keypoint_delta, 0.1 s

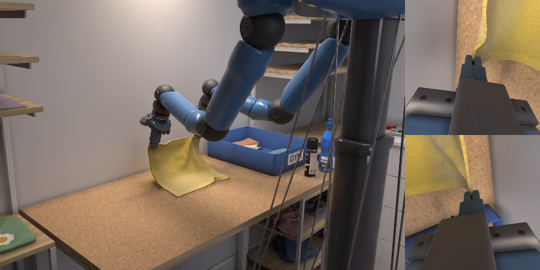R -11 462 1747, -22 94 24, -65 -33 69, 3. L -187 463 1582, -23 94 24, 65 33 -68, 4. Base. Camera 615, 0 26 97, 100 -1 0

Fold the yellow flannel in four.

R497503504498499502503502496 L497503503503502498498499504 B500500500
